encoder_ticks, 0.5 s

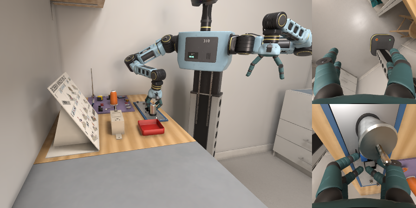R joints 42 54 -76 126 -124 102 -61, 292 -221 35, -14 -25 -96, 66 -74 9, 18, tips 17 -17 129, 19 17 130, -19 11 128, -19 -9 128. L joints 97 103 -75 137 -75 106 -54, 285 361 292, 0 0 -100, 0 -100 0, 112, tips 19 66 131, 19 -66 131, -19 -66 131, -19 66 131. Torso joints 752. Base. Camera 1278 377 406, -83 -48 -29, -51 86 2
2527,2665,1185,3484,637,3204,1357,18,17,-17,129,19,17,130,-19,11,128,-19,-9,128,3154,3222,1195,3612,1200,3254,1436,112,19,66,131,19,-66,131,-19,-66,131,-19,66,131,752,0,0,2048

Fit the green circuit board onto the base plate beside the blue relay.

2579,2817,1286,3492,810,3200,1195,27,19,-22,131,19,21,130,-19,22,131,-19,-21,131,3154,3222,1195,3612,1200,3254,1437,112,19,66,131,19,-66,131,-19,-66,131,-19,66,131,752,0,0,2048
